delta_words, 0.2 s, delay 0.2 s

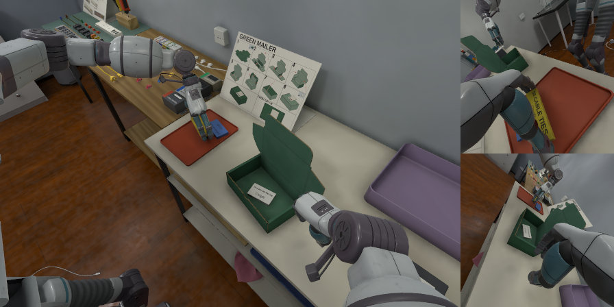R 162 633 290, 17 98 12, -37 -5 93, 46, tips 21 25 153, 30 91 155, 6 91 155. L -182 729 794, 0 100 1, -43 -1 90, 119, tips 22 19 149, 30 -135 151, 6 -135 152. Base. Camera 778, -6 75 65, 100 7 0

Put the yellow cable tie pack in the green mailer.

R down 1 close 1t500500500i500501500m500500500 L up 8 near 1 tipaway 0 close 1t499493502i500509503m500506501 B500500500
